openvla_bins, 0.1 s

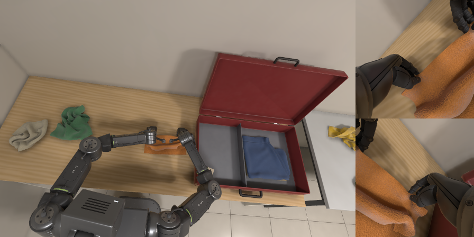R 8 121 1225, -12 52 85, -3 -85 52, 0, tips 13 38 102, 22 47 106, 2 47 105, -10 41 102, -23 43 92. L -155 112 1210, -12 52 85, -6 85 -53, 0, tips 14 -35 103, 19 -47 106, 4 -46 105, -11 -40 102, -24 -41 92. Base. Camera 1965, 12 -44 -89

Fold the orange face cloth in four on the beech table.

129 128 122 131 129 129 0 128 128 128 128 128 128 128 128 128 128 128 128 128 128 128 128 128 122 131 129 128 0 128 128 128 128 128 128 128 128 128 128 128 128 128 128 128 128 128 128
